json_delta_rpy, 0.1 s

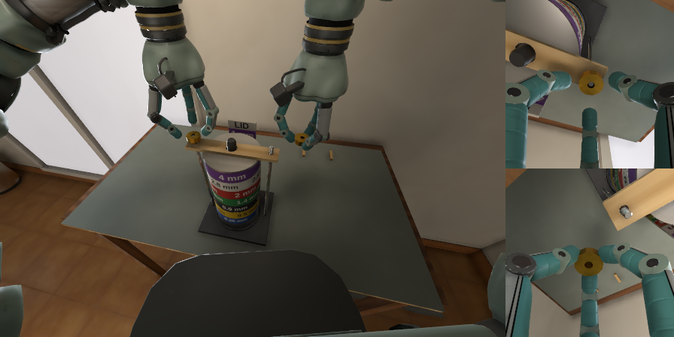R 391 -117 315, 0 0 -100, 98 22 0, 23, tips 0 -20 146, 17 9 146, -17 9 145. L 430 102 323, 0 0 -100, -60 80 0, 45, tips 0 30 147, 26 -15 147, -26 -15 147. Base. Head -3 47. Camera 106 -5 537, 68 -4 -73, -6 -100 0

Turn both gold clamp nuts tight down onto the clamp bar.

{"right": {"position": {"x": -0.6, "y": 10.8, "z": 7.1}, "rotation": {"roll": -0.1, "pitch": 0.0, "yaw": 3.3}, "grip": 0.05}}
